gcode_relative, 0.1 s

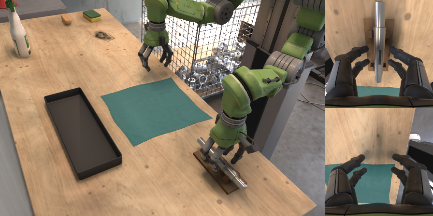R 375 -178 62, 0 0 -100, -100 0 0, 62, tips 18 -39 147, 18 39 147, -18 39 147, -18 -39 147. L 438 324 43, 0 0 -100, 100 1 0, 46, tips 18 31 147, 18 -31 147, -18 -31 147, -18 31 147. Base. Camera 874 681 661, -41 -65 -64, -87 50 6

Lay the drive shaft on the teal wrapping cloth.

T1 G91 G1 X0.0 Y0.0 Z0.0 A0.0 B0.0 C0.0 S62.7
T2 G91 G1 X0.3 Y-0.2 Z-1.9 A0.0 B0.0 C0.0 S37.8
T2 M100 (thumb) 0.0 3.4 2.0
T2 M100 (index) 0.0 -6.5 2.0
T2 M100 (middle) 0.0 -6.5 2.0
T2 M100 (ring) 0.0 6.5 2.0
